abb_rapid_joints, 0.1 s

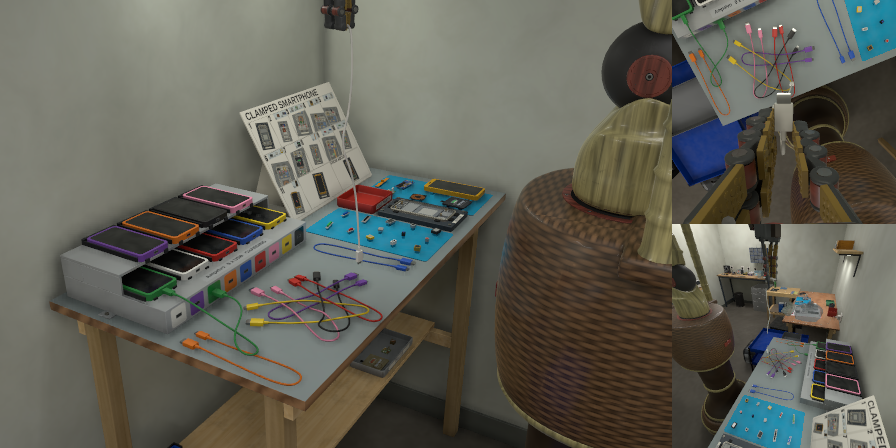R joints -2 -4 16 100 0 68 23, 505 20 538, 0 0 -100, -35 -94 0, 15. Torso joints 417. Base. Camera -38 994 662, 45 -80 -40, -87 -50 1
MoveAbsJ [-2.3,-3.9,15.8,99.7,0.0,68.4,23.0], vmax, fine, tool0;
g_MoveTo 14.6;
Set_torso [416.5];
Set_base [0.0,0.0,0.0];

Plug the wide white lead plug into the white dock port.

g_MoveTo 0.4;
Set_base [0.2,0.0,0.0];
